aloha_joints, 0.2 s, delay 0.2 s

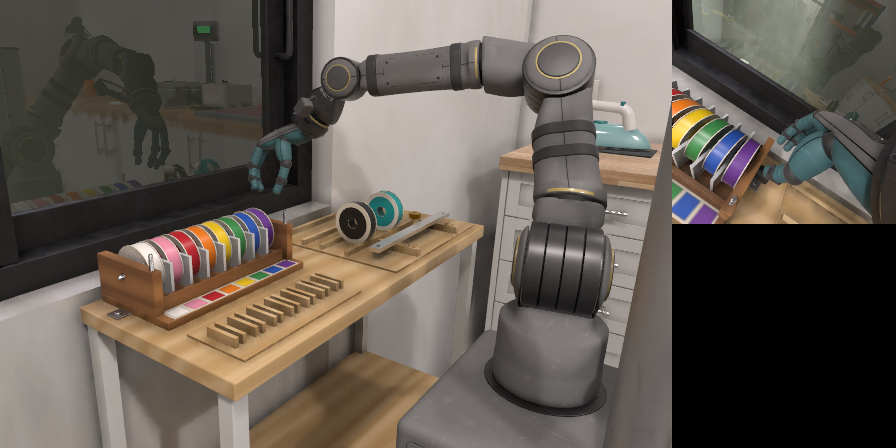R joints -104 -33 -93 98 -27 42 18, 538 2 106, 0 31 -95, 100 0 0, 33, tips 13 17 105, 18 62 105, 3 62 106. Torso joints 424. Base. Camera -76 667 322, 55 -78 -30, -81 -58 2
[-1.807, -0.579, -1.621, 1.702, -0.466, 0.733, 0.315, 0.41, 0.013, 0.017, 0.105, 0.018, 0.062, 0.105, 0.003, 0.062, 0.106, 0.424, 0.000, 0.000, 0.000]

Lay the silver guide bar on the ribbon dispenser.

[-1.432, -0.603, -1.374, 1.879, -0.508, 0.689, 0.232, 0.28, 0.013, 0.025, 0.103, 0.018, 0.057, 0.104, 0.004, 0.059, 0.105, 0.424, 0.000, 0.000, 0.000]
